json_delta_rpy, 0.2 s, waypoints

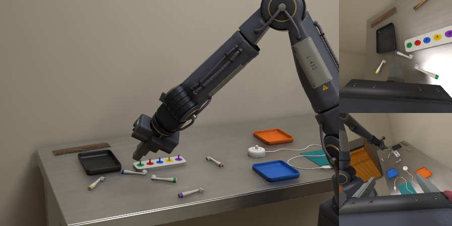R 350 -82 298, 22 86 -45, 94 -32 -13, 110. L 436 580 79, 56 32 -76, -17 -86 -48, 0. Camera -788 971 610, 89 -35 -31, -36 -93 1

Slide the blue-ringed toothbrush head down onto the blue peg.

{"right": {"position": {"x": -0.3, "y": 0.1, "z": 0.1}, "rotation": {"roll": 0.0, "pitch": -0.1, "yaw": 0.0}}, "left": {"position": {"x": 3.9, "y": -0.7, "z": 0.0}, "rotation": {"roll": -1.5, "pitch": -1.0, "yaw": 3.5}, "grip": 0.16}}
